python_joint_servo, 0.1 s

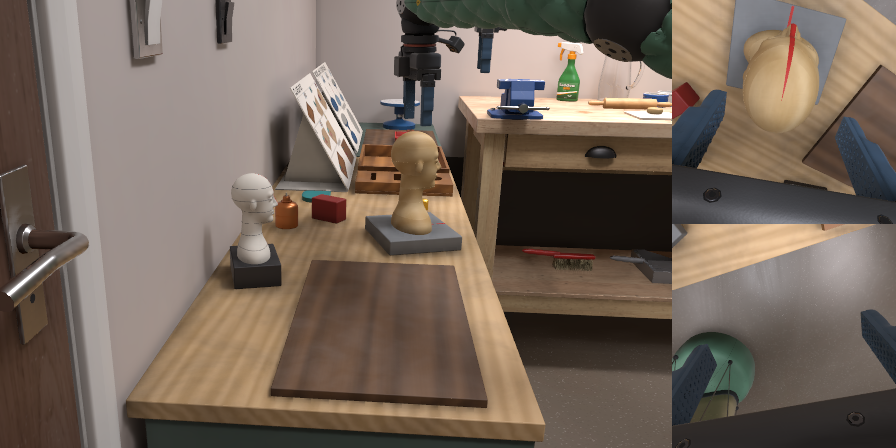R joints 145 72 -125 92 -74 107 -162, 676 -642 1095, 0 0 -100, 0 -100 0, 110. L joints 115 -15 -106 50 124 -89 83, 814 -364 1016, -2 -1 -100, -37 93 0, 84. Torso joints 457. Camera 785 936 1207, 13 -94 -30, -99 -15 1
right.servo_j([2.528, 1.249, -2.183, 1.611, -1.292, 1.863, -2.828])
right.gripper.move(0.110)
left.servo_j([2.013, -0.258, -1.850, 0.874, 2.164, -1.556, 1.453])
left.gripper.move(0.084)
torso.move(0.457)

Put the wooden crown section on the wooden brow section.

right.servo_j([2.528, 1.247, -2.183, 1.611, -1.291, 1.862, -2.827])
left.servo_j([2.062, -0.196, -1.827, 0.960, 2.181, -1.571, 1.480])
